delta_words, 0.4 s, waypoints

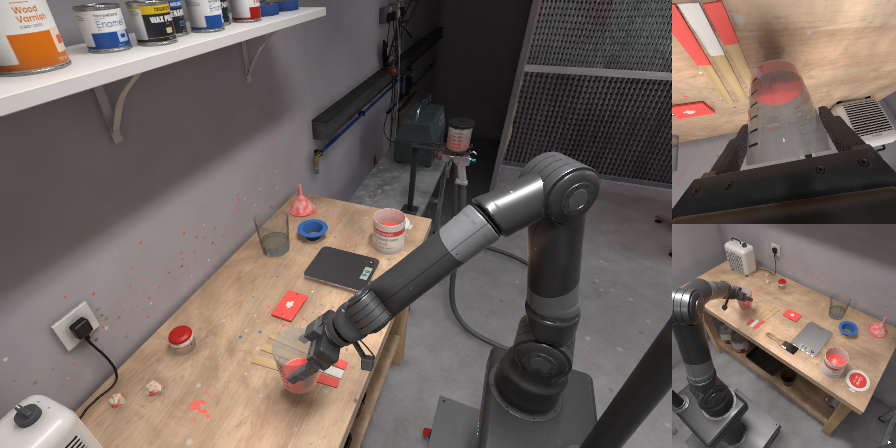R -104 720 516, -67 74 8, -16 -4 -99, 95. Camera 876, -2 58 82, 100 3 0

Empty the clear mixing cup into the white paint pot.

R right 42 up 22 away 88 tipnear 3 cw 5 close 4
